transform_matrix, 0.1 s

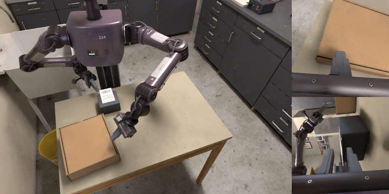R 189 -52 879, 84 54 -5, -3 -3 -100, 26. L 602 63 945, 18 -65 -74, -89 -43 15, 0. Base. Camera 1094 165 1759, -67 7 -74, 11 99 0
right matrix: 0.544 -0.034 0.839 0.189 -0.839 -0.031 0.543 -0.052 0.007 -0.999 -0.045 0.879; gripper: 0.026
left matrix: 0.415 -0.891 0.185 0.602 -0.632 -0.428 -0.646 0.063 0.654 0.152 -0.741 0.945; gripper: 0.000
base: 0.000 0.000 0.000

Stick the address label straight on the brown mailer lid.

right matrix: 0.529 -0.035 0.848 0.181 -0.849 -0.031 0.528 -0.037 0.007 -0.999 -0.046 0.878
left matrix: 0.397 -0.900 0.182 0.600 -0.647 -0.415 -0.640 0.065 0.651 0.136 -0.747 0.943
